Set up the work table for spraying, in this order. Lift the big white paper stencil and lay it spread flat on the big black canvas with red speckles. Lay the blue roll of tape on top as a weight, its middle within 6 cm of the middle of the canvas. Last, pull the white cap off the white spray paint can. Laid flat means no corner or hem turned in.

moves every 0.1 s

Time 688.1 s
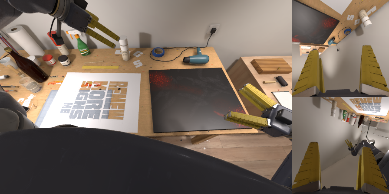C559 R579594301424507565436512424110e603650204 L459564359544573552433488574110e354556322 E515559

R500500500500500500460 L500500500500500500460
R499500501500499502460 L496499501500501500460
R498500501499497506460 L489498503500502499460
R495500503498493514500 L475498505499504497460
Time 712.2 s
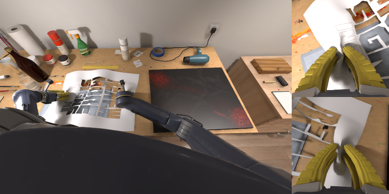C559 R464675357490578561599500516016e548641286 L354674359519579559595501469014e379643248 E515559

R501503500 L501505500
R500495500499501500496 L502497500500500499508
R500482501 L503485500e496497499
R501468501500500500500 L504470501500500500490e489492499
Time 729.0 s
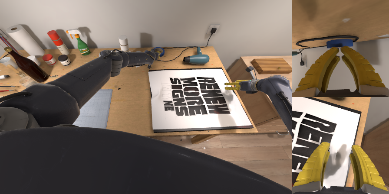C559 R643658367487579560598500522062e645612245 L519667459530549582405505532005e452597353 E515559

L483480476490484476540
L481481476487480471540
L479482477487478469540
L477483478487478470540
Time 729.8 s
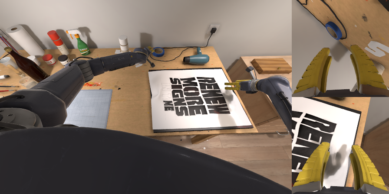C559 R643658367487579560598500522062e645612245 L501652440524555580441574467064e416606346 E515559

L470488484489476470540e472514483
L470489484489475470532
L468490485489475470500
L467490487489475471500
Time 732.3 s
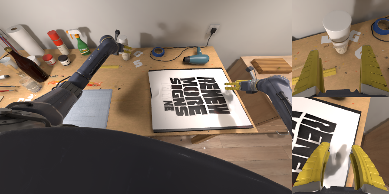C559 R643658367487579560598500522062e645612245 L451646444513567573599500483110e400623327 E515559

L506511527
L506511531
L506510529
L504507525500500500460
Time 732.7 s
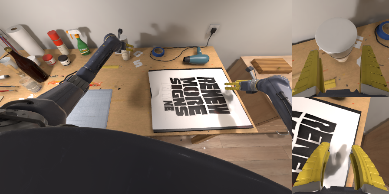C559 R643658367487579560598500522062e645612245 L453650456513567573599500483110e409619334 E515559

L503504518500500500460
L502502511501500500460
L502502505
hold
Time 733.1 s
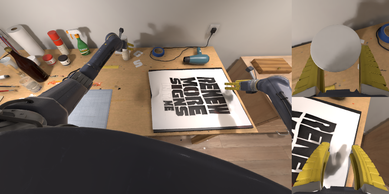C559 R643658367487579560598500522062e645612245 L454651460513567573599500483102e413617338 E515559

L500500500500500500460
L499499499500500500460
L499500500
hold
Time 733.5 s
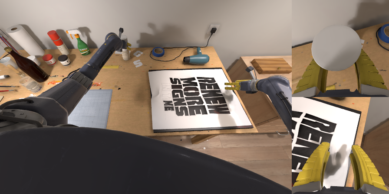C559 R643658367487579560598500522062e645612245 L454651461513567573599500483063e413617338 E515559

hold
hold
hold
hold
L501495501
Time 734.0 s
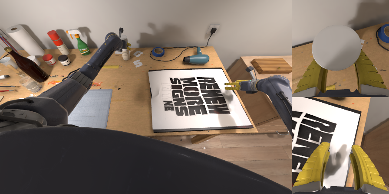C559 R643658367487579560598500522062e645612245 L454651460513567573599500483062e413617338 E515559

L504488501
L513477502501500500500
L525470502503501500500
L540471503506503499500
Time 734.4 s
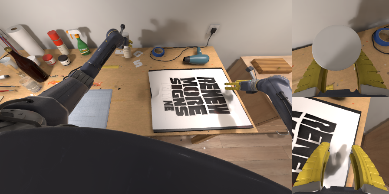C559 R643658367487579560598500522062e645612245 L459643461513565574598500482062e415616339 E515559

L551477503509505498500
L559485504511505497500
L560490505511505497500
L560495504511506497500e532504502
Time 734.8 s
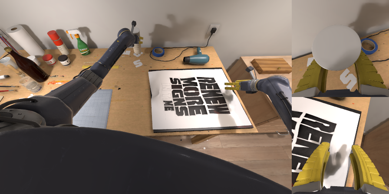C559 R643658367487579560598500522062e645612245 L482637463521554581597500476062e427617341 E515559

L560497504511506497500e533502502
L560501504511506497500e537502501
L560502504511505497500e540502500
L554504503510505497500
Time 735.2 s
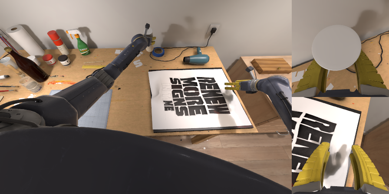C559 R643658367487579560598500522062e645612245 L507637465530540587595500468062e443618341 E515559

L545505502508504497500
L531506501
L518506500
L507503500
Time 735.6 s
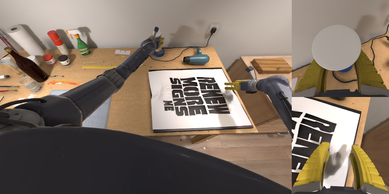C559 R643658367487579560598500522062e645612245 L521639465534533588593500464062e455617341 E515559

L502501500
hold
hold
L500501502
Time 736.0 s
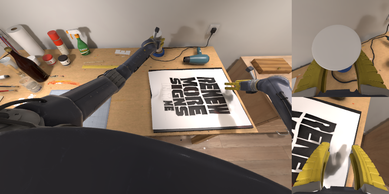C559 R643658367487579560598500522062e645612245 L522639465534533588593500464062e455617341 E515559

L501504505
L502507507
L502509506
L500510503
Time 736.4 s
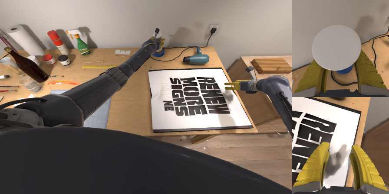C559 R643658367487579560598500522062e645612245 L523643468534533588593500464062e459614342 E515559

L500509501
L500506500
L500503499
L498502496
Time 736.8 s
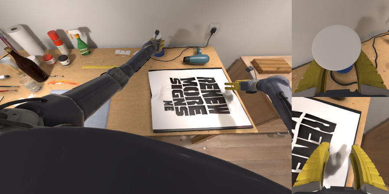C559 R643658367487579560598500522062e645612245 L523645468534533588593500464062e460614342 E515559

L497500493
L495500487
L493500480
L491500476
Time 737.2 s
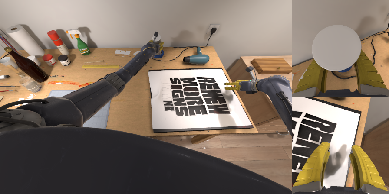C559 R643658367487579560598500522062e645612245 L520645462533533588593500464062e455621338 E515559

L490499476
L491499476
L490499476
L491499476e481517484
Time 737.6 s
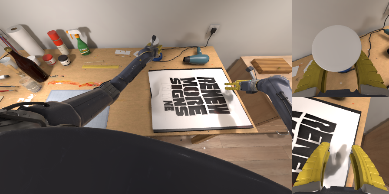C559 R643658367487579560598500522062e645612245 L516645451534533588593500464062e447630330 E515559

L491500478e482514486
L494500484
L496501489
L498500495500500500500
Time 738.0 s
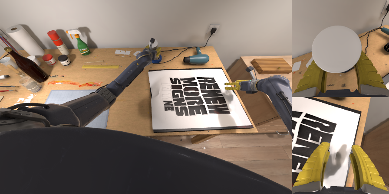C559 R643658367487579560598500522062e645612245 L514645445534532588593500464062e441635326 E515559

hold
hold
L499493500
L497486502
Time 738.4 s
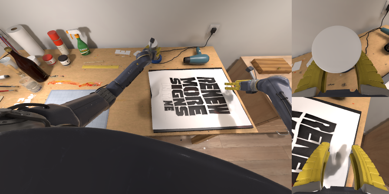C559 R643658367487579560598500522062e645612245 L514645445534533588593500464062e441635325 E515559

L488477505499499501500
L476473508497498501500
L461477511493497502500
L449484514489495503500
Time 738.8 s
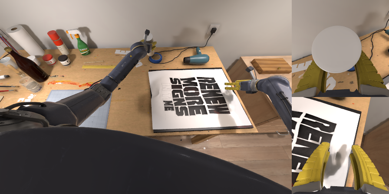C559 R643658367487579560598500522062e645612245 L502635449530540587595500468062e434631330 E515559

L443494515487494504500e471480516
L442499514487493504500e473480514
L441505514487493504500
L442509513487493503500
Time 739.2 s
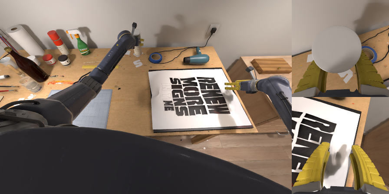C559 R643658367487579560598500522062e645612245 L478636455519557580597500477062e423623335 E515559

L444515513488494503500
L446519512490495502500
L455524510494497501500
L467527507
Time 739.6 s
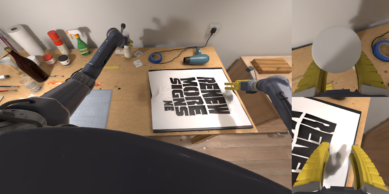C559 R643658367487579560598500522062e645612245 L457645460514567573598499483062e416618338 E515559

L482524504500499501500
L492518502500499501536
L499509500
hold
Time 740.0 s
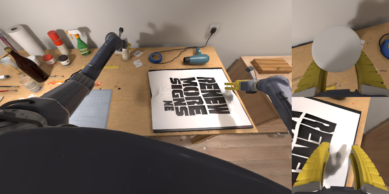C559 R643658367487579560598500522062e645612245 L454651461512567574599500483062e415619337 E515559

hold
hold
hold
hold
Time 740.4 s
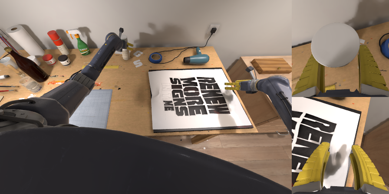C559 R643658367487579560598500522062e645612245 L454651461512567573599500483099e415619337 E515559

hold
hold
hold
L499499494
L498499486
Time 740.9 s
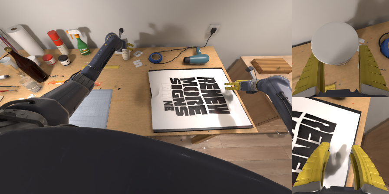C559 R643658367487579560598500522062e645612245 L454651459512567573599500484099e415619336 E515559

L497498473
L499496462500502501500
L503495456501507506500e471513475
L510495457502514512460
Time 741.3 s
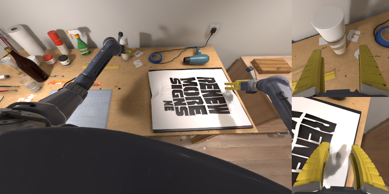C559 R643658367487579560598500522062e645612245 L454649443513567573597506477099e406625327 E515559

L517496465503521519460
L522497474504525523460
L527498482504528525500
L530498486505529526460
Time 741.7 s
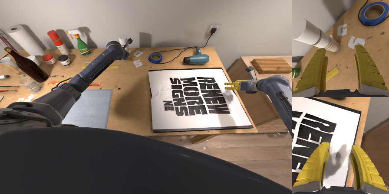C559 R643658367487579560598500522062e645612245 L464648433517567572576538447073e398623325 E515559

L531498491505528526466
L533500494506528525500
L534501497506528525500
L533501498506528524500
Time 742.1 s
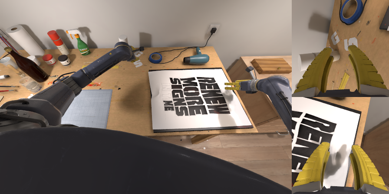C559 R643658367487579560598500522062e645612245 L477648430521568571531564430047e400618331 E515559

L533501500507528524500
L533502502507529524500
L533503504507528524500
L532502505508528524500
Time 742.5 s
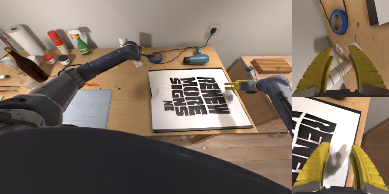C559 R643658367487579560598500522062e645612245 L491649431525568569478573436047e406611339 E515559

L532504506508528524500
L531504508509528524500
L532505508509528523500
L531506509509528523500
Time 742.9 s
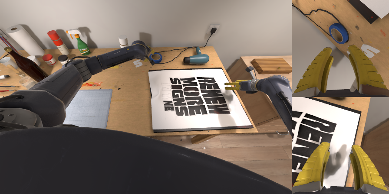C559 R643658367487579560598500522062e645612245 L505651435529569567432564464047e415604346 E515559

L530507511510528523500
L529507512510529523500
L529508513510529523500
L527509515511528523500
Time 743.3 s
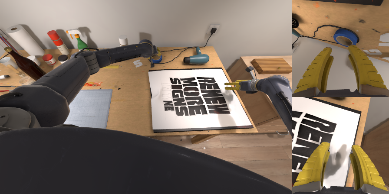C559 R643658367487579560598500522062e645612245 L517654440533569564408539506047e427597353 E515559

L526511516511528522500
L524512517511528521500
L520512517510525519500
L517512516509521516500
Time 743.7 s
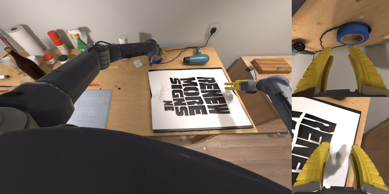C559 R643658367487579560598500522062e645612245 L526659447536570562411508544047e442591356 E515559

L512510514506513510500
L508508510503506505500
L504504506
hold
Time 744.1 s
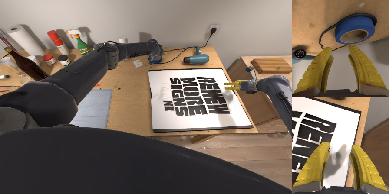C559 R643658367487579560598500522062e645612245 L529662451537569562415499552047e452590356 E515559

hold
hold
L501503501
L502507502
L503513503
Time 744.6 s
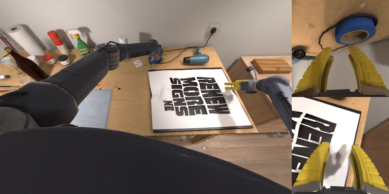C559 R643658367487579560598500522062e645612245 L530663451537569562415500552047e454591356 E515559

L503518505
L502520504
L501519502500499500460
L500515501500499500460
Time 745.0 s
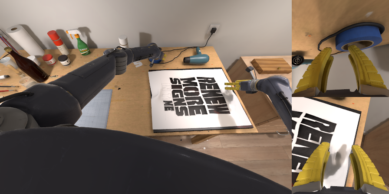C559 R643658367487579560598500522062e645612245 L531671453537570561414500552047e463595352 E515559

L501510500500500500460
L500504501501500500460
L500501500500500500468
L500501500500500500500
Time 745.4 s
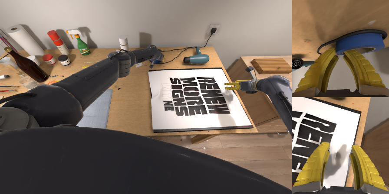C559 R643658367487579560598500522062e645612245 L531673453537569562414500552015e466597351 E515559

hold
hold
hold
hold
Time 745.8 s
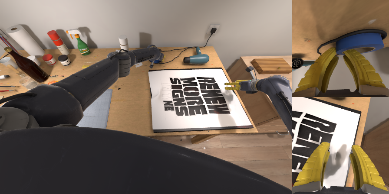C559 R643658367487579560598500522062e645612245 L531673453537569562414500552012e466597351 E515559

hold
L500496499
L502489497
L506478492500501500500
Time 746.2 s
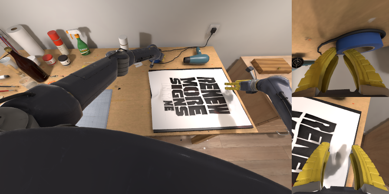C559 R643658367487579560598500522062e645612245 L531671452537569562414500552012e463596352 E515559

L510470484
L517467472499502500500
L523468463e474483510
L528473456500502500500
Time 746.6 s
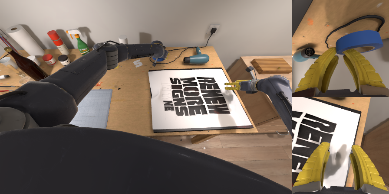C559 R643658367487579560598500522062e645612245 L538659442538569561415500553012e451589357 E515559

L530478453
L531484452500502500500
L532488451
L532491451499502500500
